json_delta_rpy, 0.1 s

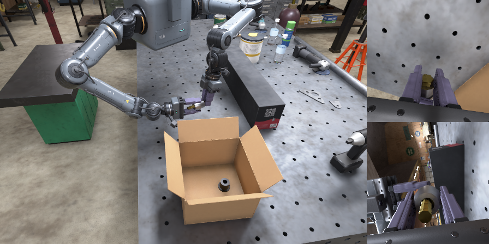R 422 -138 169, 48 88 0, 0 0 -100, 44. L 434 -97 176, -4 -17 -99, 96 -27 0, 23. Base. Camera 993 -750 811, -55 50 -67, 67 74 0

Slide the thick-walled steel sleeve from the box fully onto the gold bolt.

{"right": {"position": {"x": 0.0, "y": 0.3, "z": 0.0}, "grip": 0.36}, "left": {"grip": 0.00}}
